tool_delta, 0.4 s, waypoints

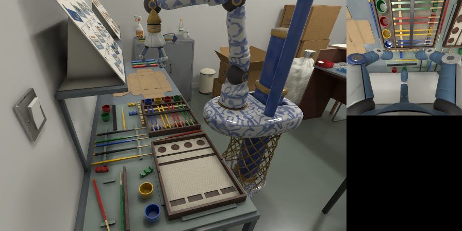R -80 287 883, 1 100 0, -30 0 -95, 53, tips 0 -35 136, 30 17 135, -30 17 135. Base. Camera 569, 0 54 84, 100 0 0

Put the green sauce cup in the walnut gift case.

R499500606500500500499t500500500i500500500m500500500 B500500500
